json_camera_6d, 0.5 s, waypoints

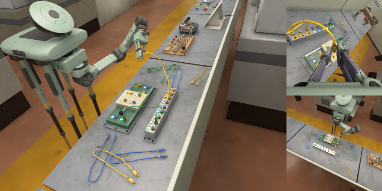R -16 -256 1251, -1 97 -23, -82 -14 -55, 14. Base. Camera 893, -9 -77 -63
{"arm": {"position": [-0.016, -0.256, 1.251], "rotation": [0.565, -0.184, -0.804, -0.825, -0.136, -0.549], "gripper": 0.014}, "base": [0.000, 0.000, 0.000]}

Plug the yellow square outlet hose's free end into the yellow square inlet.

{"arm": {"position": [-0.029, -0.179, 1.360], "rotation": [-0.003, -0.319, -0.948, -0.999, -0.030, 0.013], "gripper": 0.000}, "base": [0.000, 0.000, 0.000]}
